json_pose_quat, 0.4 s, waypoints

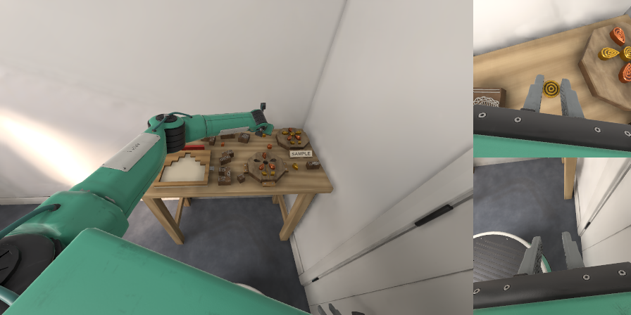R 257 -264 627, 59 26 -76, 43 -90 2, 30. L 879 109 866, 66 -10 -74, -16 -99 -1, 25. Base. Head 18 45. Camera 131 25 1417, 67 22 -71, 31 -95 0
{"right": {"position": [0.257, -0.264, 0.627], "rotation": [0.067, -0.915, -0.210, -0.338], "gripper": 0.030}, "left": {"position": [0.879, 0.109, 0.866], "rotation": [0.025, 0.930, -0.078, 0.358], "gripper": 0.025}, "base": [0.000, 0.000, 0.000], "head": [0.312, 0.790]}

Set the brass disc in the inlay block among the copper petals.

{"right": {"rotation": [0.066, -0.915, -0.210, -0.338]}, "left": {"position": [0.799, 0.087, 0.893], "rotation": [-0.004, 0.934, -0.002, 0.357], "gripper": 0.020}, "head": [0.310, 0.788]}
